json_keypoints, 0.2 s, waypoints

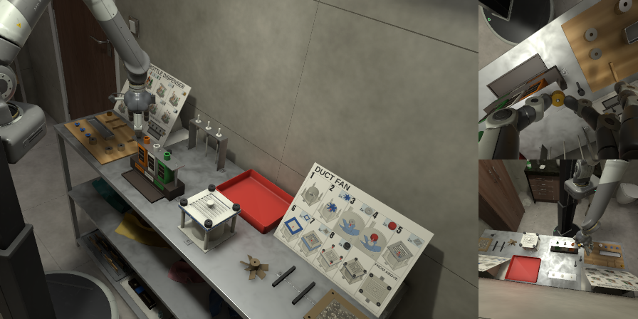R 456 -268 172, 0 0 -100, 95 31 0, 18, tips 0 -22 175, 30 99 175, 0 19 177, -30 99 175. Base. Camera -779 -708 978, 82 2 -57, 11 -99 13
{"arm": {"points": [456.1, -268.5, 292.2, 438.2, -274.4, 172.2, 474.7, -262.4, 172.3], "thumb": [0.0, -22.3, 175.0], "index": [30.3, 98.9, 174.6], "middle": [0.0, 19.3, 177.0], "ring": [-30.3, 99.1, 174.7]}, "base": [0.0, 0.0, 0.000]}

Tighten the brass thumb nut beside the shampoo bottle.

{"arm": {"points": [456.6, -268.8, 292.1, 445.4, -267.0, 172.1, 468.5, -270.6, 172.1], "thumb": [0.0, -14.6, 172.3], "index": [30.3, 96.8, 175.7], "middle": [0.0, 8.2, 172.7], "ring": [-30.3, 98.2, 175.2]}}
